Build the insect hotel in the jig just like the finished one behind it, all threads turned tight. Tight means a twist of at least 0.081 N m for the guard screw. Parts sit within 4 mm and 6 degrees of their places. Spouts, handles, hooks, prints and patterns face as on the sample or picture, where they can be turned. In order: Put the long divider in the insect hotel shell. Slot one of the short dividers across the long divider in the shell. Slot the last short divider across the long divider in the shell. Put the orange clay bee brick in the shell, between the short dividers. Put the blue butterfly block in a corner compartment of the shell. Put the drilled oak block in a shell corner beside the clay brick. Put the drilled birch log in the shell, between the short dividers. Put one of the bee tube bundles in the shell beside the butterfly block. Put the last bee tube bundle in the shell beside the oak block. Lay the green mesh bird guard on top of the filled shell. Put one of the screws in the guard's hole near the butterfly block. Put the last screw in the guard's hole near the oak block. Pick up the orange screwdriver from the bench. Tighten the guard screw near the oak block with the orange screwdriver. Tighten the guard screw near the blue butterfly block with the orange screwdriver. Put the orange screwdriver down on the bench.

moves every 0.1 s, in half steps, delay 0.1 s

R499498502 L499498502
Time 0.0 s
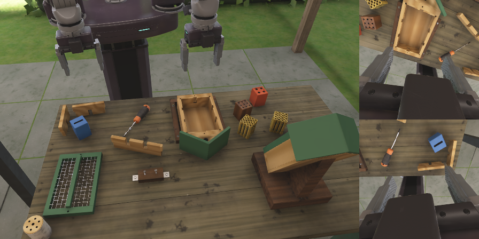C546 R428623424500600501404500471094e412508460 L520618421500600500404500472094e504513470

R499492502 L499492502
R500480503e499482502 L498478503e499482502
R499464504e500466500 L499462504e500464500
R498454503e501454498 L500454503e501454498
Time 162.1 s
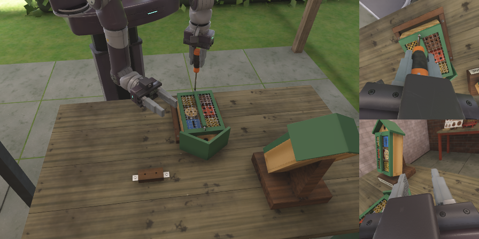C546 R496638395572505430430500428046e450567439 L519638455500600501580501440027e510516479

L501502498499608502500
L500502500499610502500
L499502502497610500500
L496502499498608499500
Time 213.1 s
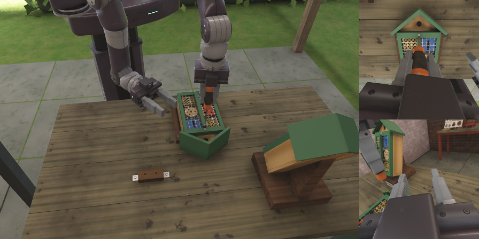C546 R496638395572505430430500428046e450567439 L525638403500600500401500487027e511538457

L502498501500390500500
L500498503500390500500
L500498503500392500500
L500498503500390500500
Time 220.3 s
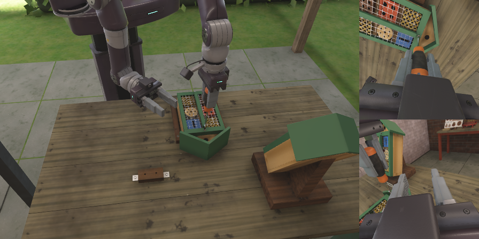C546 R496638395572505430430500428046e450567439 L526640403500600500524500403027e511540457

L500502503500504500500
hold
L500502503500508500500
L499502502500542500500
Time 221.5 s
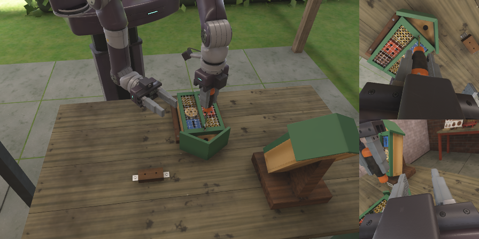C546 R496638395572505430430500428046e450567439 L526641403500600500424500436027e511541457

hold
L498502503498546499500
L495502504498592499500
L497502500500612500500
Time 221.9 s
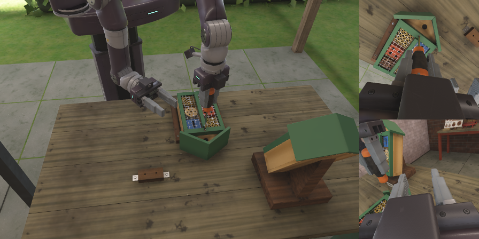C546 R496638395572505430430500428046e450567439 L526641403500600500407500462027e511540457

L498502503500606500500
L500502503499570502500
hold
L499502502500506500500
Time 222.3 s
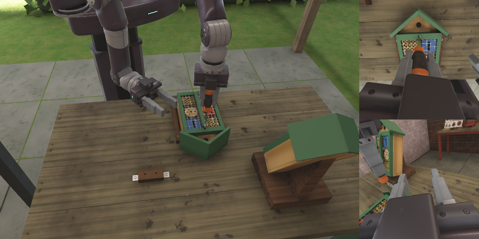C546 R496638395572505430430500428046e450567439 L526641403499600500401499512027e511540457

hold
L499502502500508500500
L499502502500546500500
L496502505498588499500
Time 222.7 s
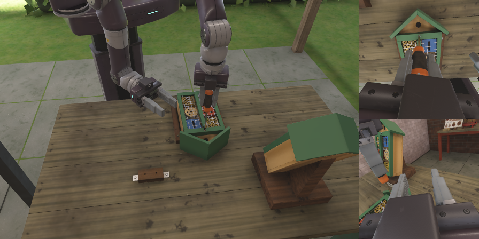C546 R496638395572505430430500428046e450567439 L526641403500600501403499525027e511541456

L498502506497610500500
L500502503499606502500
L499502502500568500500
hold
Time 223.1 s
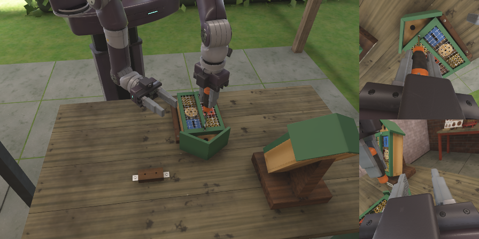C546 R496638395572505430430500428046e450567439 L525641403499600500439499580027e511540457

L498502503
hold
L499502502500508500500
L499502502500546500500
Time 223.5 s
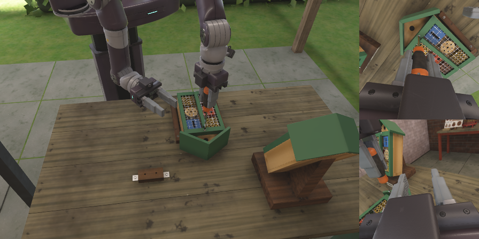C546 R496638395572505430430500428046e450567439 L525641404500600500442500582027e511540457

L498502503500588500500
L500502507497610500500
L500502507497608500500
L499502502500572500500
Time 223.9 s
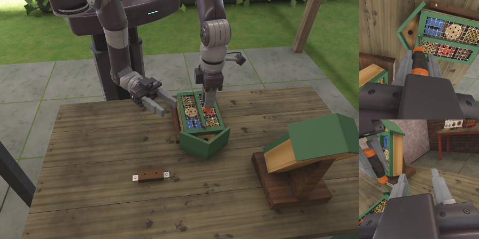C546 R496638395572505430430500428046e450567439 L525641404500600499505501600027e511539457

L497502500501532498500
L499502502500514500500
L499502504
hold
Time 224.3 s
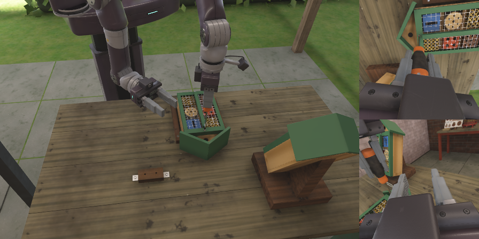C546 R496638395572505430430500428046e450567439 L526641404500600500516500599027e511540457

L498502503500506500500
L498502503500498500500
L500498500502490501500
L500492500502488501500
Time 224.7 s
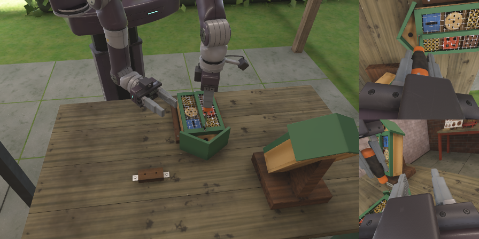C546 R496638395572505430430500428046e450567439 L526641404500600500513500599027e511540457

L499482502500494500500
L498474506
L498470506500500500500
L501468516500494500500
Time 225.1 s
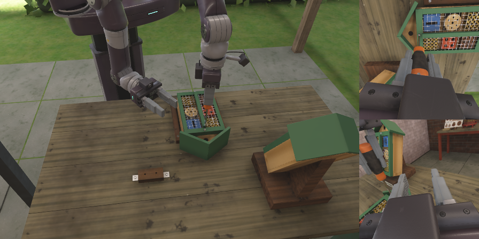C546 R496638395572505430430500428046e450567439 L525637404500600500510500599027e511537458

L505468524500488500500
L508480546500478500500
L511492563503470500500
L512498571503466500500
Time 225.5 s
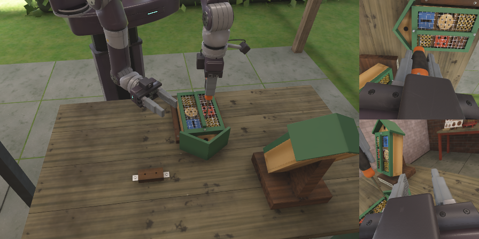C546 R496638395572505430430500428046e450567439 L527632412500600500495500600027e511529464

R500498503 L514498575500464500500
R504498508500498500500 L514500575500464500500
R513498517500496500500 L512500571503464500500
R525498531500490500500 L512500571503464500500
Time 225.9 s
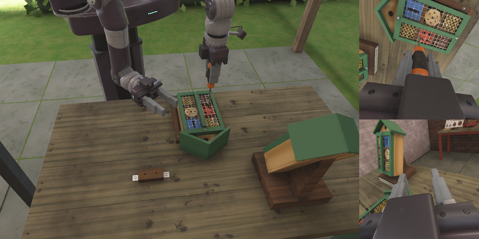C546 R497638397573505431431500427046e451567440 L530633427500600500470500595027e513522471

R537500545500486500500 L513498574500464500500
R548498563500480500500 L513500574500466500500
R556498579500476500500 L512500568503468500500
R561498590500474500500 L509498552503476500500
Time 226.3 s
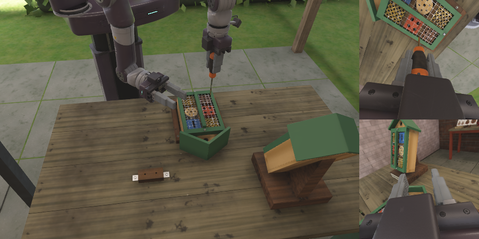C546 R507638409581505441441500419046e456567446 L533633442500600500447500585027e515518478

R559498596500472500500 L504498535500478500500
R555498600500470500500 L503498517500454500500
R548498603500470500500 L499498504503424500500
R544500605500472500500 L498498499503410500500
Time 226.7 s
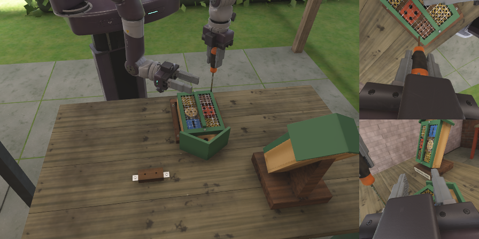C546 R519638429591505458458500409046e461567455 L534633447500600500421500562027e516516480

R543498604501472498500 L497498500500412500500
R555498583501476498500 L496498502498444499500
R565498553500482500500 L499498502500478500500
R561498522
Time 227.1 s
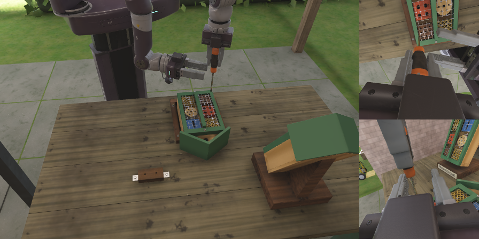C546 R530638446596505473473500404046e466567463 L534633447500600500403500524027e516516480

R545498503500494500500
R522498497
hold
hold
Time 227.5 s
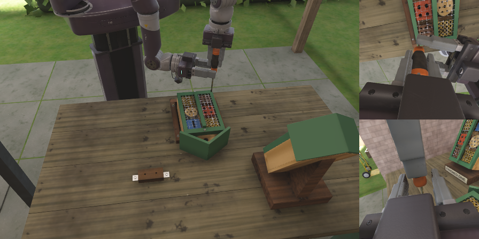C546 R537638446597505476476500403046e467568463 L534633446499600500403499524027e516517480

R497496500500500500460
R498498499500500500460
R498498499500500500475
L497498500
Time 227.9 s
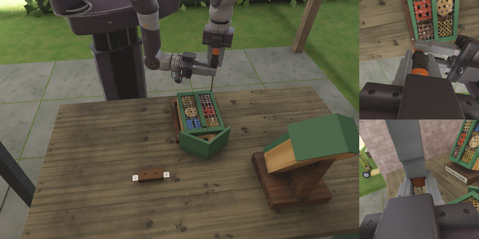C546 R537638446597505476476500403025e467568463 L534633446499600500403499524027e516517480

hold
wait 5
L496498499
hold
hold
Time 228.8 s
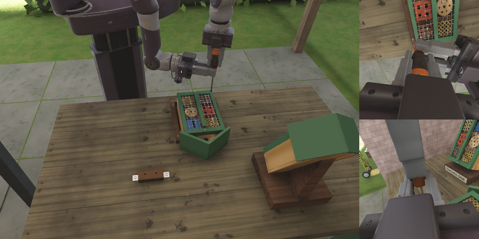C546 R536638446597505476476500403025e467568463 L534633446500600500403500524027e516517480

hold
L496498502498500499527
hold
L496498502500500500500
hold
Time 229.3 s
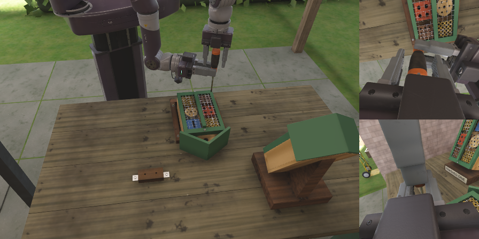C546 R537638446597505476476500403025e467568463 L534633446500600500403500524054e516516480

L497492500
L497482500
L497466500
L499446502
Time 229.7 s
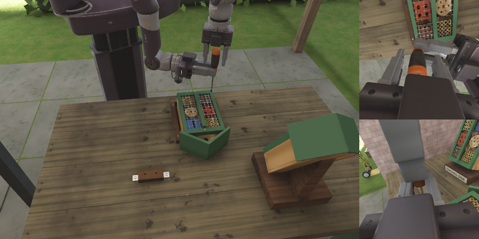C546 R537638446597505476476500403025e467568463 L534631446500600500403500524054e516515481

R497498500497502500500 L499430502500498500500
R495496496495502504500 L498428503
R493496490492502511500 L496438502
R487496483489502519500 L497456500
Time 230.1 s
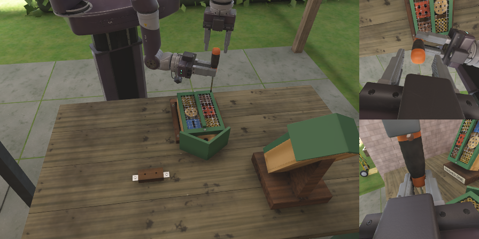C546 R536638445596508475475496403025e467566463 L534616447500600500403500523054e512507489

R482498477484504525500 L497474500
R479500472480504530500
R475500469479502532500
R473502473479500532500
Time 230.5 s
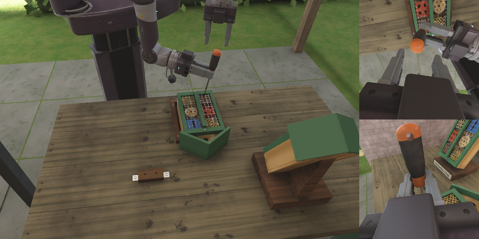C546 R532638439593524471476478405025e465557460 L534613446500600500403500523054e511506490

R470504473479500535500
R466506475479498535500
R463508475482496534500
R462510477482496534500
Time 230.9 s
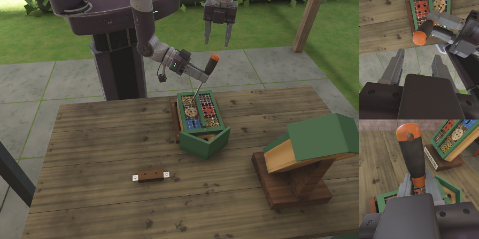C546 R525640434585542468486460410025e463548458 L534613446500600500403500523054e511506490

R458512479484494535500
R456514482484492535500
R453516483487492535500
R452518484488490536500
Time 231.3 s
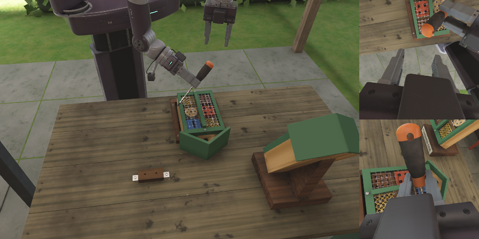C546 R517643430574559467503448414025e460542455 L534613446500600500403500523054e511506490

R450520488488488536500
R447524491488486536500
R444526491491486536500
R443530493494484535500
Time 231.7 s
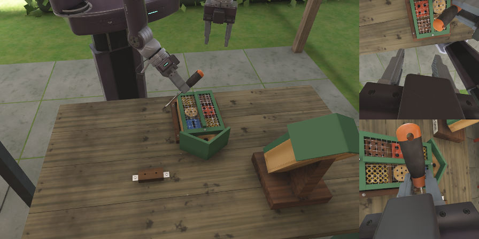C546 R506648427559574469526446420025e458538452 L534613446500600500403500523054e511506490

R441530496495484534500
R440532500497482535500
R438530504498480536500
R436528505499480534500
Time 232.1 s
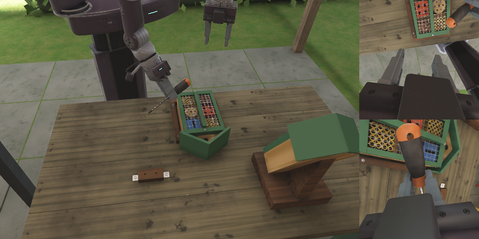C546 R493655427543586474549453427025e457537449 L534613446500600500403500523054e511506490

R435524507502480531500
R434522508505478531500
R434526511506476532500
R435534514507476530500
